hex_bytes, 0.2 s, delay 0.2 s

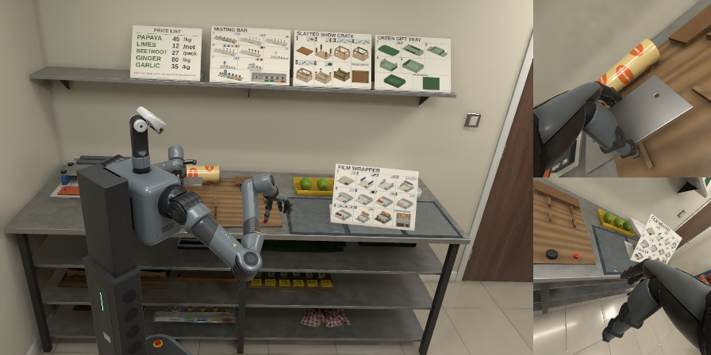R 88 931 1577, 0 100 0, 65 0 76, 96, tips 16 -10 123, 29 103 124, 6 104 125, -18 104 121. L -384 996 1978, -1 100 0, 11 0 -99, 84, tips 16 3 124, 28 -97 125, 6 -98 124, -17 -98 121. Base. Camera 1131, 2 43 90, 100 -6 0

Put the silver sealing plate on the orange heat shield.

80080080080080080001680080080080080080080080080080080080055C77E80B800800800471800800800800800800800800800800800800800800800
